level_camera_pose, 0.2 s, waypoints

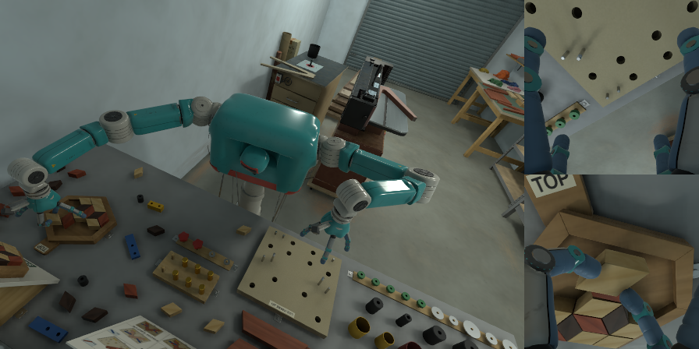R -571 831 554, 0 100 0, -13 0 99, 27, tips 0 -21 112, 96 0 108, 0 19 112, -96 0 108. L 335 655 463, 0 100 -1, -97 0 25, 126, tips 0 73 123, 73 0 123, 0 -73 123, -73 0 123. Base. Camera 893, 13 66 74, 98 -19 0
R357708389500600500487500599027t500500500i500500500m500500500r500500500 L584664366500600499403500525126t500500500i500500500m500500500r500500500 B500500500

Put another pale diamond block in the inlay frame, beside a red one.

R357708389500600500487500599012t500511492i502500498m500482488r498500498
